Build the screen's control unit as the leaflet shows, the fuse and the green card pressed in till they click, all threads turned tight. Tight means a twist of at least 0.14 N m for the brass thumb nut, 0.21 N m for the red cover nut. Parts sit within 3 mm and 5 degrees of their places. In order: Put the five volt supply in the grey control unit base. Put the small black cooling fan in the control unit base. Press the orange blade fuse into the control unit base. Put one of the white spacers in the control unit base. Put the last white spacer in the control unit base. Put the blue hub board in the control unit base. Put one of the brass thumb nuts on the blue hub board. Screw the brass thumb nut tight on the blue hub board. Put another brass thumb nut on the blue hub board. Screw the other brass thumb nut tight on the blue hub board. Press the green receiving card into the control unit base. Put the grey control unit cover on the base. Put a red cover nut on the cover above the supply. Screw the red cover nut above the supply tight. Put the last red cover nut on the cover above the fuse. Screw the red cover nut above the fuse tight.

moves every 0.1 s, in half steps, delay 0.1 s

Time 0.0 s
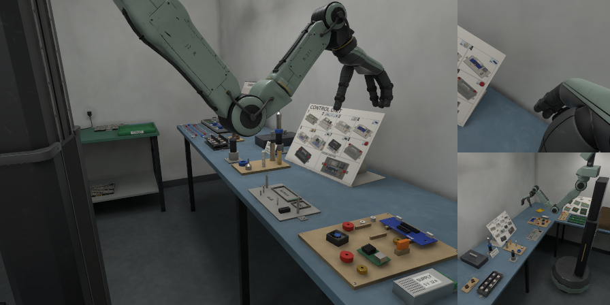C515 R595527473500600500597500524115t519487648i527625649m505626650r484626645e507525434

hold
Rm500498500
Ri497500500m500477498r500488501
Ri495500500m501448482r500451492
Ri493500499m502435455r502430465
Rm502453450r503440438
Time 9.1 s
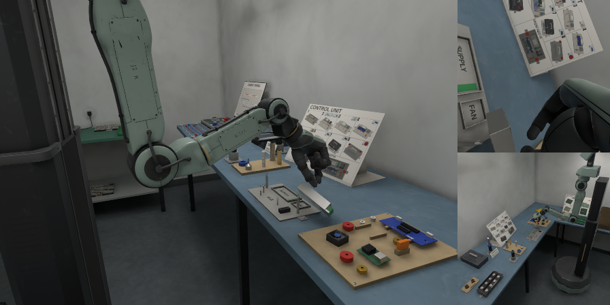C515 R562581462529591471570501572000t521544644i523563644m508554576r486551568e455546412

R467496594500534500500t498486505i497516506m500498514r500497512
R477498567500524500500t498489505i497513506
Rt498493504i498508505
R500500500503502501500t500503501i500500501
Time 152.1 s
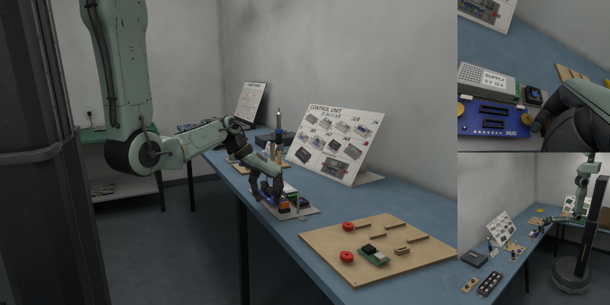C515 R527600474500600500598500479020t519528648i520583650m508552589r487548579e447538406

R492500520
R505500526
R513500531i500501500
R516500535i499505500
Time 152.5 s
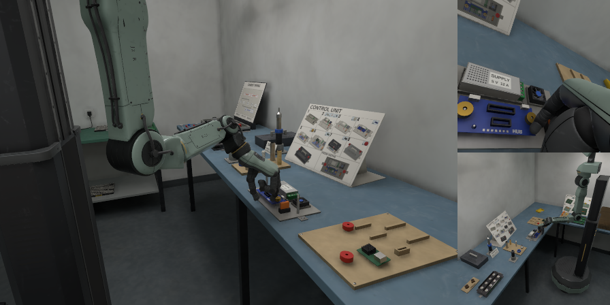C515 R526600477500600500598500479018t519528648i520580650m508552589r487548579e449538408

R522498528i499508501
R529494517i499509501
R528492503i498509501
R521496488i499503500
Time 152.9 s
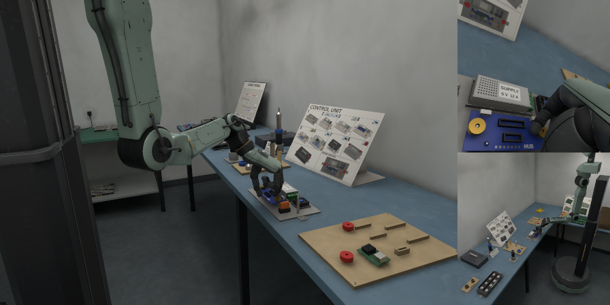C515 R530599483500600500598500479020t519529648i520583650m508552589r487548579e452538413

R508500480i500499500
R495502474
R490504472500500500500
R487510469
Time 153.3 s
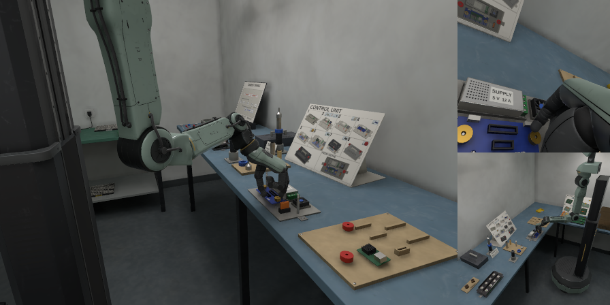C515 R532598479500600501598500480021t519529648i520585650m508552589r487548579e451538411

R479514471
R471516478i499499501
R471516489
R477506508
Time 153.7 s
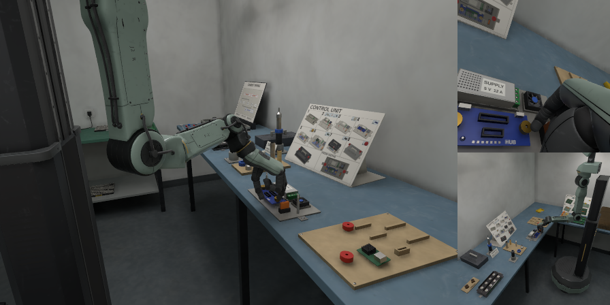C515 R529599475501600500598499479022t519529648i519587650m508552589r487548579e448538407

R490500520
R503500527
R512500534i500499499
R518500540
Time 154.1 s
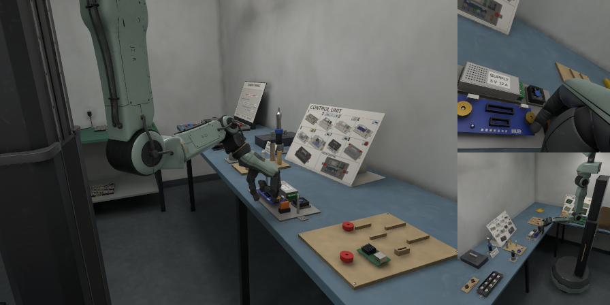C515 R526600477500600499598500478020t519529648i520582650m508552589r487548579e448538408

R526496544i499503500
R533496527i499508501
R532492506i498510501
R521494488i499504500
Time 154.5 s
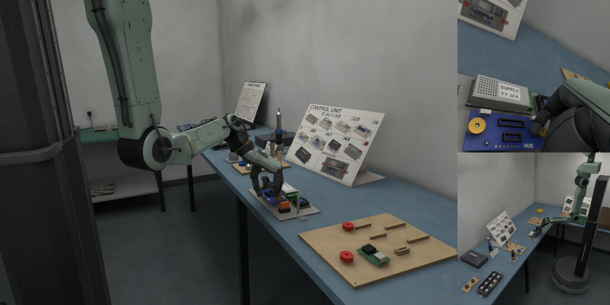C515 R530600484500600500598500479019t519529648i520582650m508552589r487548579e452538413

R507498477i500501500
R493502473i499502501
R489506474i500500501
R488510470
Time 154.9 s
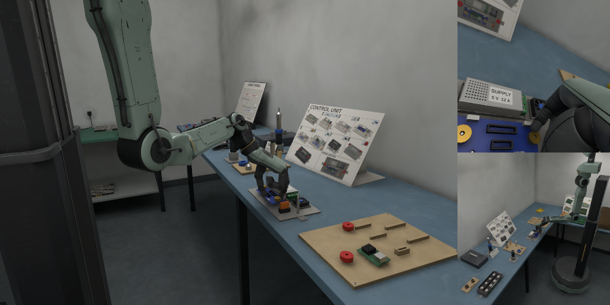C515 R532599480500600500598500479021t519529648i520585650m508552589r487548579e451538412

R479514471
R471516476
R485516482i499499500
R514508491i499496499
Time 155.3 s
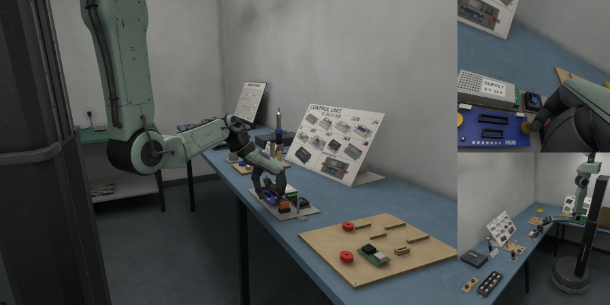C515 R529599475501600500598499480022t519529648i520587651m508552589r487548579e448538407

R532502500i500498499
R532500508i500499500
R526500514
R517500519
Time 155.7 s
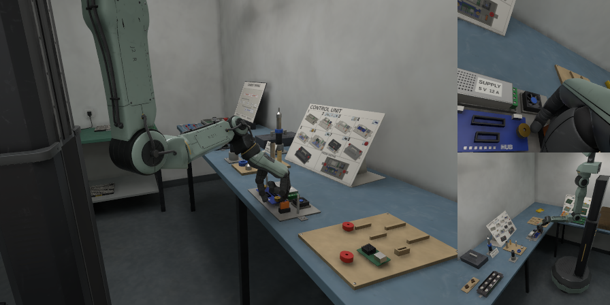C515 R534600475499600500598501479020t519528648i520584650m508552589r487548579e450538410

R508502516
hold
R500502500
hold
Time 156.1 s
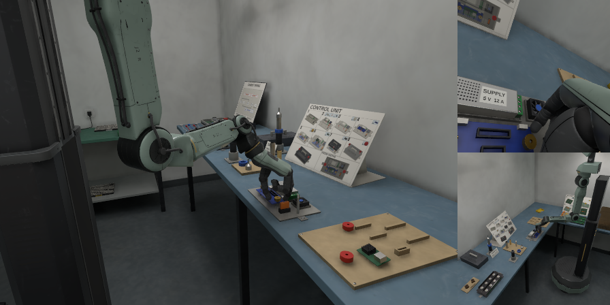C515 R536601477500600500598500479020t519528648i520584650m508552589r487548579e452538412

hold
hold
Rt500499500i500499499
Rt500503500i500495500
Rt500504500
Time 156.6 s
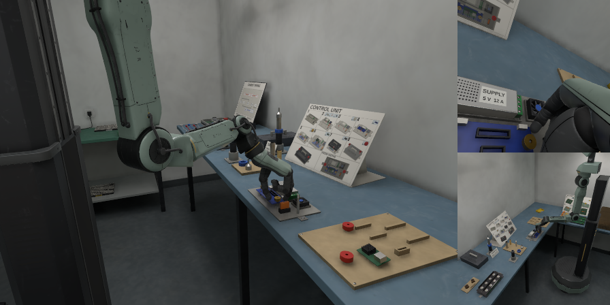C515 R536601477500600500598500479020t519528648i520583650m508552589r487548579e452538412

Ri500496500
Rt500504500i501494500
R501502502t500503500i501494500
Rt500503500
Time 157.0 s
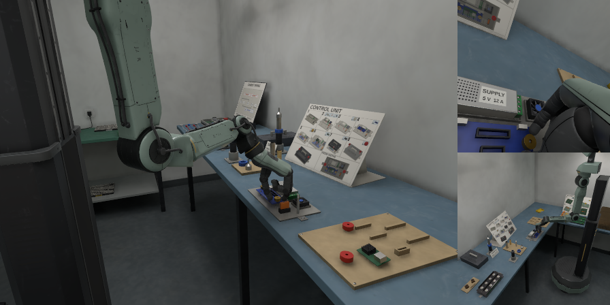C515 R536601477500600500598500479012t519534648i521577650m508552589r487548579e452538412

R500502500t500503500i501494500
Rt500504500i500496499
Ri500499499
R498502501500504500500t500501500
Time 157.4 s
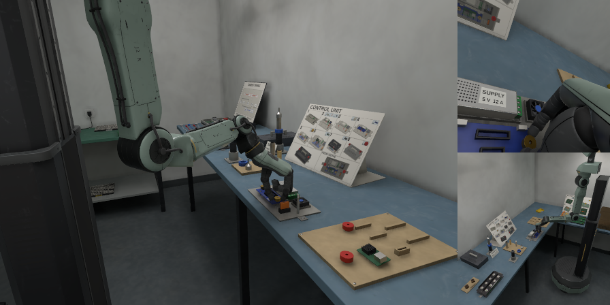C515 R536601477500600500598500479008t519537649i521575650m508552589r487548579e452538412

R498502501500524500500t501506498i502490497m500500499r500500499
R500502500500546500500t501514496i503481495m500500496r500500497
R500500500499558503500t502520493i504476492r500500496
R498500501499560503500m500500496
